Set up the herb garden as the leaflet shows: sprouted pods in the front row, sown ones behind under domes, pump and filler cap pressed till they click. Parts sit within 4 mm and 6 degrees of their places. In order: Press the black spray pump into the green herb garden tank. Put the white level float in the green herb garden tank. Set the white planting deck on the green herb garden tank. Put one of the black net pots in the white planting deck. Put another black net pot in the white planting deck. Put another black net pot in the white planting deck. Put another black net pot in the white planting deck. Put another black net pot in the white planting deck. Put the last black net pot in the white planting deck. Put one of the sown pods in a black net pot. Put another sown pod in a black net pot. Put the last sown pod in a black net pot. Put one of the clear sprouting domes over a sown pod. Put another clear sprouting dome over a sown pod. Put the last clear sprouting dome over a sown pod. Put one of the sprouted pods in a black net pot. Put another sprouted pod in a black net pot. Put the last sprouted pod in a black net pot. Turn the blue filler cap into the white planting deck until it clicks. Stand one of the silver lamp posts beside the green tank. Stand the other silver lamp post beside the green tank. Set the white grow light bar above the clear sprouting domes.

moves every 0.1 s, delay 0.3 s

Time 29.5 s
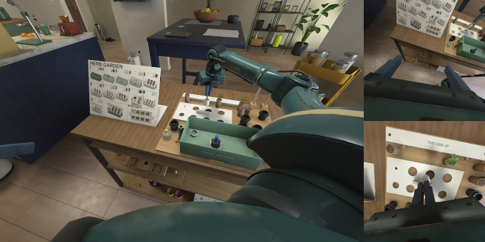C543 R530601398497598519599500516005e581557331 L411561289512571570599500483110e375530183 E465544

R476469448499492500500
R476474446499492500500
R479495452499492500500
R483524462499492500500
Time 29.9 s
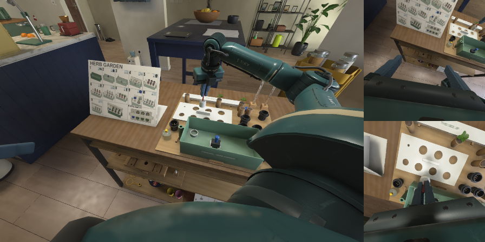C543 R521588376495598518596500527005e586553328 L411561289512571569599500483110e375529183 E465544

R489548476499493500500
R495558489499494500500
R499550498
R500536500500498501500
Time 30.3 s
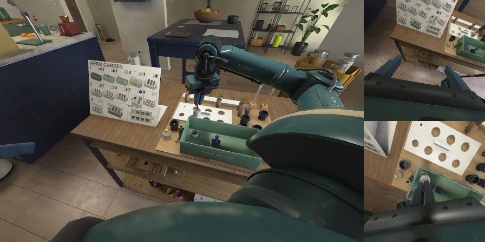C543 R514595360494598516593500538005e587555327 L411561289512571569599500483110e375529183 E465544

R500519500
R500509500
R500504500
hold
